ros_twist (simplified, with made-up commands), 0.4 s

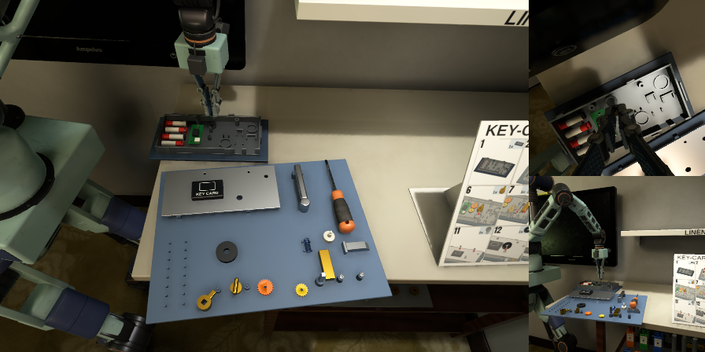R 294 337 86, 2 -1 -100, 100 -3 2, 6. Base. Camera 506 -229 613, -7 59 -81, 99 16 3

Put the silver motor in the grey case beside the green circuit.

twist: {linear: {x: -0.021, y: 0.016, z: -0.054}, angular: {x: 0.00, y: 0.01, z: 0.02}}
gripper: {position: 0.004}
cmd_vel: {linear: {x: 0.000, y: 0.000}, angular: {z: 0.000}}
